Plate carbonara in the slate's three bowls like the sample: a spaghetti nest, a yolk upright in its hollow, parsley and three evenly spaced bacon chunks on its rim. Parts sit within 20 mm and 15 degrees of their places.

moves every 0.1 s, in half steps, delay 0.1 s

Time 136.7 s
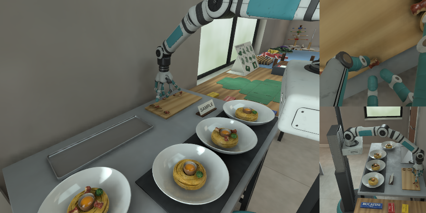C528 R505604489500600500424500564026t500479647i610464632m512517647r488517647l391465633e556489418

R503514499
hold
R501502498
hold
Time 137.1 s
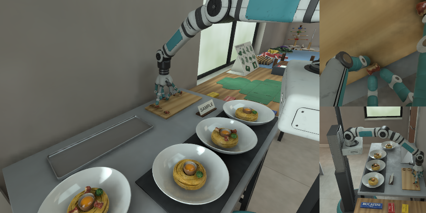C528 R505608489500600500424500564026t500479647i610464632m512517647r488517647l391465633e556492418

hold
Rt500502500i503499497m499498500r501499500
Rt500505500m497496500r503496500
Rt500505500m497496500
Rt500505500m497495500r503496500
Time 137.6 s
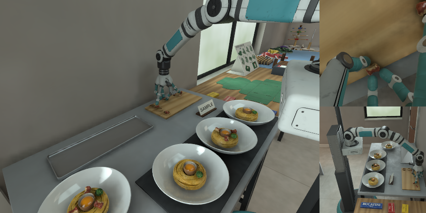C528 R505608489500600500424500564023t500481647i610464632m511516647r488516647l391465633e556492418

Rt500505500m497495500r503496500
Rt500506500m497495500r503496500
Rt500502499m499498499r501499499
Rt500503498i502499498m498497498r502498498l497499497
